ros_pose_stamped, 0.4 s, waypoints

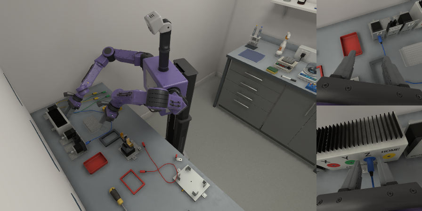R 701 -207 910, 71 25 -66, 33 -94 0, 36. L 489 121 1052, 62 10 -78, -9 -98 -19, 59. Base. Camera 497 925 1933, -30 -66 -69, -92 39 3
right_pose: {position: {x: 0.7012, y: -0.2065, z: 0.9097}, orientation: {x: -0.899, y: -0.151, z: -0.405, w: 0.069}}
right_gripper: {position: 0.0365}
left_pose: {position: {x: 0.4886, y: 0.1213, z: 1.0517}, orientation: {x: -0.941, y: 0.073, z: -0.321, w: 0.076}}
left_gripper: {position: 0.0595}
base: {forward: 0.0000, left: 0.0000, turn_left: 0.000}

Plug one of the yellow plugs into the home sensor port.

right_pose: {position: {x: 0.6663, y: -0.2113, z: 0.9748}, orientation: {x: -0.934, y: -0.040, z: -0.345, w: 0.082}}
left_pose: {position: {x: 0.4496, y: 0.1153, z: 1.0659}, orientation: {x: -0.910, y: 0.370, z: -0.188, w: 0.003}}
base: {forward: 0.0001, left: 0.0000, turn_left: 0.000}
